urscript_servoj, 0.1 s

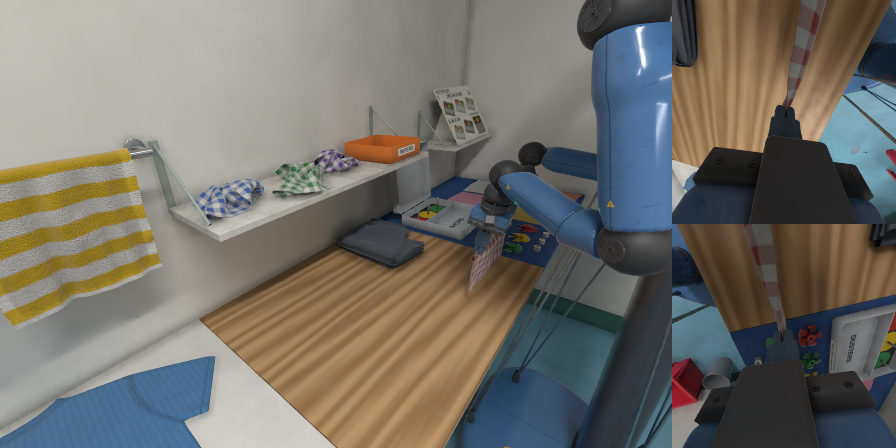R joints -18 -30 131 -3 -91 -74, 281 -164 951, 18 0 -98, 98 2 18, 2. L joints -36 -25 129 -6 -95 -54, 277 100 951, 17 0 -98, -98 -2 -17, 2. Torso joints 814. Base. Camera 25 942 1408, 63 -66 -41, -74 -67 -6
servoj([-0.3111, -0.5256, 2.2899, -0.0552, -1.5943, -1.2837]) # right
rq_move(249) # right
servoj([-0.6336, -0.4410, 2.2433, -0.1044, -1.6616, -0.9374]) # left
rq_move(249) # left
set_torso([0.814])
set_base([0.000, 0.000, 0.0000])

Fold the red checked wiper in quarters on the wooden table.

servoj([-0.3119, -0.5261, 2.2900, -0.0557, -1.5931, -1.2832]) # right
rq_move(255) # right
servoj([-0.6340, -0.4418, 2.2436, -0.1050, -1.6604, -0.9370]) # left
rq_move(255) # left
set_base([0.000, 0.000, -0.0003])
